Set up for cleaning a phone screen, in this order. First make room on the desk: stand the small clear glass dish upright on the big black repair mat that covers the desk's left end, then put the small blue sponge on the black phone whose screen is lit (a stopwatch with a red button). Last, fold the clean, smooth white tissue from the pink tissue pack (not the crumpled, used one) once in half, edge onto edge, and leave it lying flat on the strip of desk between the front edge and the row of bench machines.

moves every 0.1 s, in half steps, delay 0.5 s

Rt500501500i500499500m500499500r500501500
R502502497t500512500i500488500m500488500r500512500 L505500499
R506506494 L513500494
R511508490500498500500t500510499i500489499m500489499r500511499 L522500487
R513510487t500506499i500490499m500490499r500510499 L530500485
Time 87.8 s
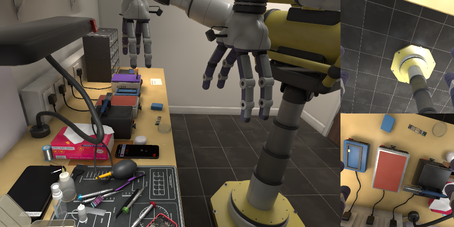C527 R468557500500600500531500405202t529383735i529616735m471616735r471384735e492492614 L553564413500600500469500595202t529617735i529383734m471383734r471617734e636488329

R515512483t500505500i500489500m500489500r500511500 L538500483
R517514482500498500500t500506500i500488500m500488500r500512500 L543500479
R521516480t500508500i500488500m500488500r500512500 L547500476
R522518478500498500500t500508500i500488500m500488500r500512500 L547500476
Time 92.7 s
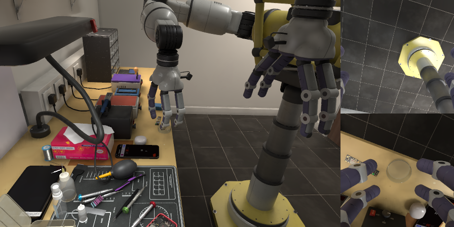C527 R502615465500600500543500410075t529449735i529550734m471550734r471450734e483510579 L585564397500600500469500595202t529617735i529383734m471383734r471617734e666490312

R502524497t500503500i500496500m500496500r500504500e500504493
R501512498t500506498i500492498m500492498r500508498
Rt500496501i500505502m500505502r500495502
hold
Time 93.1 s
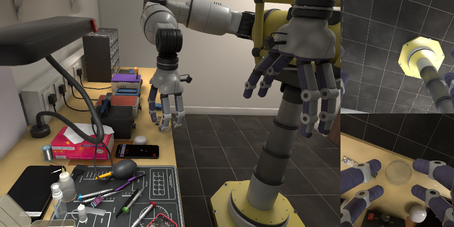C527 R502618464500600500543500410060t529457734i529542734m471542734r471458734e482512578 L585564397500600500469500595202t529617735i529383734m471383734r471617734e666490312

hold
Rt500505500i500495500m500495500r500505500
Rt500501500i500498500m500498500r500502500
Rt500504499i500494498m500494498r500506498
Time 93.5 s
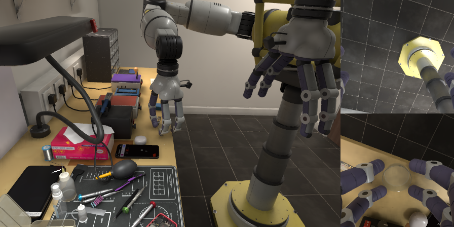C527 R503624463500600500543500410046t529464734i529535733m471535733r471465733e482514577 L585564397500600500469500595202t529617735i529383734m471383734r471617734e666490312

Rt500504500i500496500m500496500r500504500
hold
Rt500503501i500498501m500498501r500502501
Rt500504501i500496501m500496501r500504501
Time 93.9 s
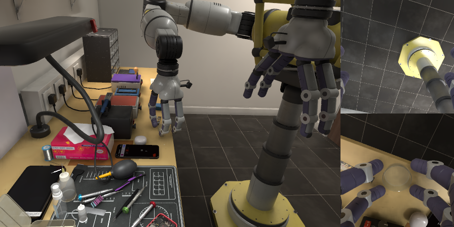C527 R503623464500600500543500410050t529462734i529538734m471538734r471462734e482514577 L585564397500600500469500595202t529617735i529383734m471383734r471617734e666490312

Rt500501500i500498500m500498500r500502500
Rt500505498i500492498m500492498r500508498
Rt500503499i500497499m500497499r500503499
Rt500506499i500493498m500493498r500507498
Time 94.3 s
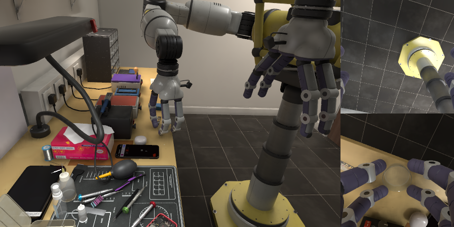C527 R503623464500600500543500410038t529468734i529532734m471532734r471468734e482514577 L585564397500600500469500595202t529617735i529383734m471383734r471617734e666490312

Rt500508497i500489496m500489496r500512496
Rt500509497i500487496m500488496r500513496
Rt500506498i500490497m500490497r500510497
Rm500492498r500508498
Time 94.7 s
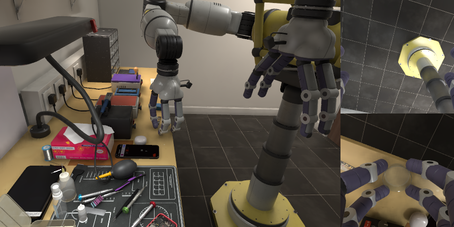C527 R503623464500600500543500410032t529471734i529529734m471529734r471471734e482514577 L585564397500600500469500595202t529617735i529383734m471383734r471617734e666490312

Ri500492498m500493498r500507498
Rt499505499i500493498m500494498r500507498
R500496500t499504499i500494498m500495498r500506498
R500476500t499503499m500495499r500505498
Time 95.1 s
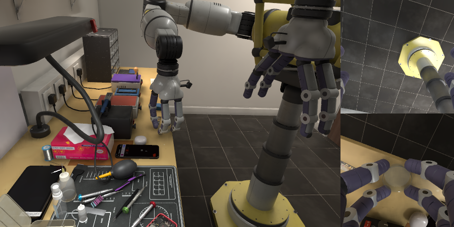C527 R503623464500600500543500410027t530474733i529526733m471526733r471474733e482514577 L585564397500600500469500595202t529617735i529383734m471383734r471617734e666490312

R500452496500504500500i500496499m500496499r500504499
R501434475500508500500t500502499m500497499r500503499
R500432449501508498500i500497499e505464452
R500454421503508499500m500498499e507470422
R503482404502508501500i500496499m500497499r500504499e508490405
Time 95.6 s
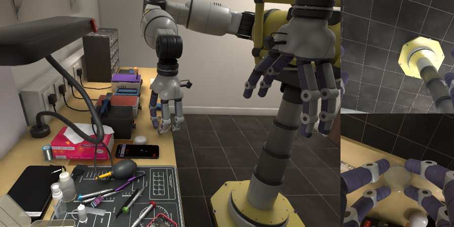C527 R503623464500600500543500410028t530473734i529527734m471526733r471474734e482514577 L585564397500600500469500595202t529617735i529383734m471383734r471617734e666490312

R504498395500508500500t499504499i500495498m500496499r500505498e511502395
R502502394499508502500i500494498m500495499e514504402
R501502396499508502500e519506402
R503502397496508502500e522506408
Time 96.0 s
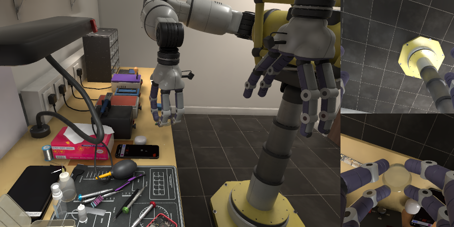C527 R503610458500600499538499408028t530473734i529527734m471526734r471473734e483508574 L585564397500600500469500595202t529617735i529383734m471383734r471617734e666490312

R502502394496508502500e526508409
R501502396496506502500e531508409
R502500394495506504500t500503499i500496499m500496499r500504499e535508409
R502502394495508504500e540510410
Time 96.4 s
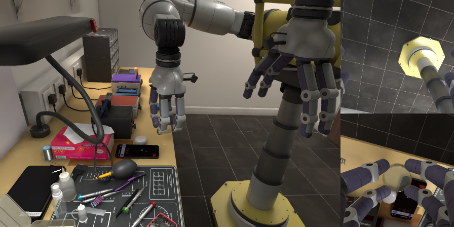C527 R504608436501600501532501405028t530473734i529527734m471527734r471474734e486507551 L585564397500600500469500595202t529617735i529383734m471383734r471617734e666490312

R501502396495508504500m500497499r500503499e544512410
R500506398495508504500e548514415
R501528417494508506500t499502499
R502554438494508506500
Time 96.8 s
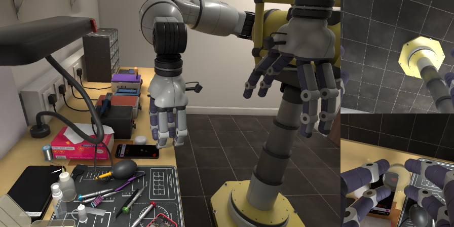C527 R504608414502600502527501404028t530473734i529527734m471526734r471474734e492509529 L585564397500600500469500595202t529617735i529383734m471383734r471617734e666490312

R499560467495506504500
R497552489495504504500t500503499i500495498m500496499r500504499
R498538499t500504499i500494498m500495498r500505498
R499528502i500493498m500494498r500506498e492508509
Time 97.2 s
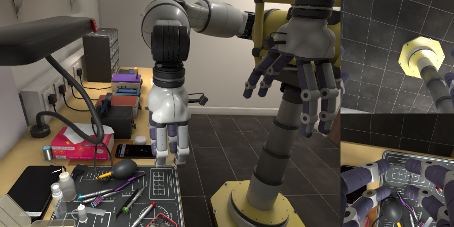C527 R505608391502600502521502402028t530473734i529527734m471526734r471473734e503512507 L585564397500600500469500595202t529617735i529383734m471383734r471617734e666490312

R499516502e495500504
hold
Rm500495499
hold
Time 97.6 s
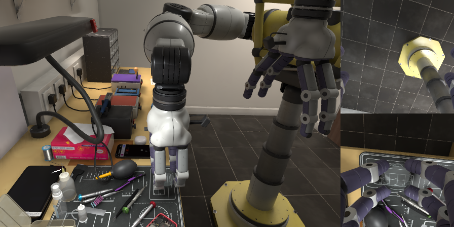C527 R505619382501600502517501401028t530473734i529527734m471526734r471473734e509520498 L585564397500600500469500595202t529617735i529383734m471383734r471617734e666490312

Rt500503499i500496499m500497499r500504499
Rt500501500i500499500m500499500r500501500
Rt500499500i500501500m500501500r500499500
Rt500497500i500503500m500503500r500497500
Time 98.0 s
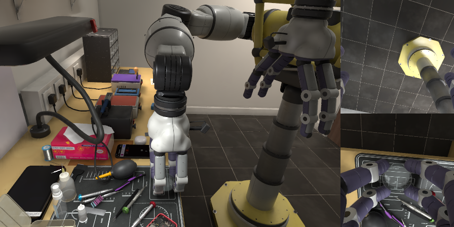C527 R505623382500600500516500401028t530473734i529527734m471526734r471474734e508521499 L585564397500600500469500595202t529617735i529383734m471383734r471617734e666490312

Rt500495500i500505500m500505500r500495500
Rt499482500i500518500m500519500r500481500
Rt499482500i500518500m500519500r500481500
Rt500489500i500512500m500513500r500488500
Rm500504500
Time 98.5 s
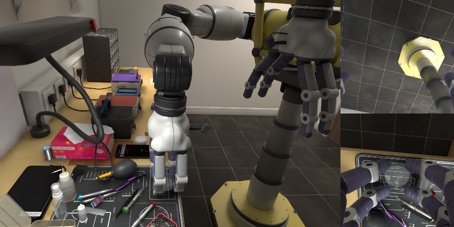C527 R505623383500600500516500401029t530473734i529527734m471527734r471473734e508521499 L585564397500600500469500595202t529617735i529383734m471383734r471617734e666490312

hold
hold
hold
R500498500
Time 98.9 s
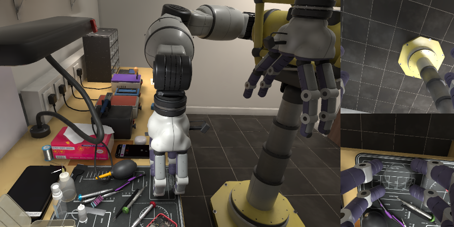C527 R505623383500600500516500401060t529456734i529542734m471542734r471457734e508521499 L585564397500600500469500595202t529617735i529383734m471383734r471617734e666490312

R500486500
R500470500
R502448501500502500500
R500436507500504500500
R495444539500506500500e476456540
R491464574503506499500
R489482593501506498500
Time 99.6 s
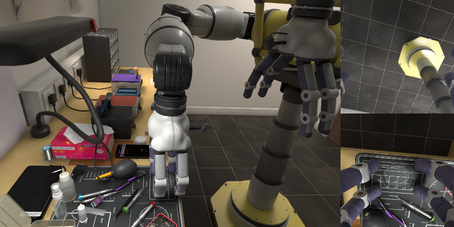C527 R505622382500600500516500401066t530454734i529546734m471546734r471454734e508520500 L585564397500600500469500595202t529617735i529383734m471383734r471617734e666490312

R490496603502506497500
R490502603503506495500e455490595
R490502603503506495500e462488591
R490502603e467488590
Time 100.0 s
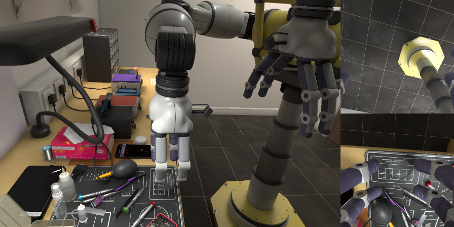C527 R505610386499600499514499401066t530454734i529546734m471546734r471454734e505513504 L586564397500600500469500595202t529617735i529383734m471383734r471617734e666490312

R490504606505504496500
R490502603505506496500
R490502603505506496500
R489502605505506496500e484498590
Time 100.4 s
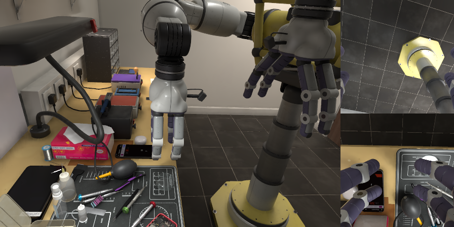C527 R503607407498600498509498400066t530454734i529546734m471546734r471454734e494508525 L585564397499600500469500595202t529617735i529383734m471383734r471617734e667491312

R489504605505506496500e488494595
R489504605504506498500e492494591
R490502603504506498500e496498593
R490502603505506496500e499502595
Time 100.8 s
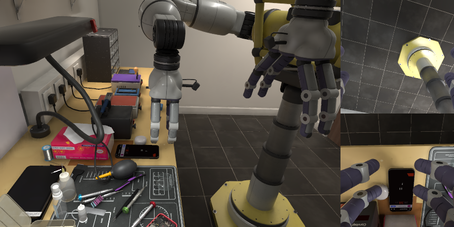C527 R501607430499600498505498400066t530454734i529546734m471546734r471454734e487506547 L585564397499600500469500595202t529617735i529383734m471383734r471617734e667491312

R490504606505506496500e504502595
R490504603505506499500
R490502603505506499500
R490500603504506498500
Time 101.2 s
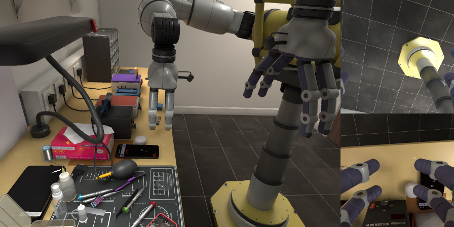C527 R498608452499600498501498400066t530454734i529546734m471546734r471454734e484505570 L585564397499600500469500595202t529617735i529383734m471383734r471617734e667491312

R490502603504506498500e521506594
R489508601504506498500e525506591
R490514594504506498500e526512585
R493520582
